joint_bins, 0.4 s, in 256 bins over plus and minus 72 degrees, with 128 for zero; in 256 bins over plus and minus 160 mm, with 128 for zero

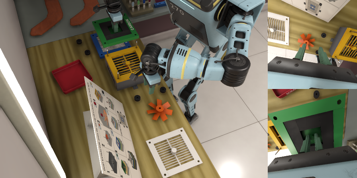R joints 113 53 -84 129 92 -95 94, 388 -212 189, 0 0 -100, -32 -95 0, 15. L joints 122 38 -96 101 95 -87 44, 509 176 186, 0 0 -100, -32 -95 0, 43. Torso joints 423. Base. Camera 1068 719 1240, -39 -44 -81, -76 65 0

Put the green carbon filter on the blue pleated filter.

117 149 124 134 116 136 113 1 128 128 128 128 128 128 128 99 128 128 128 128
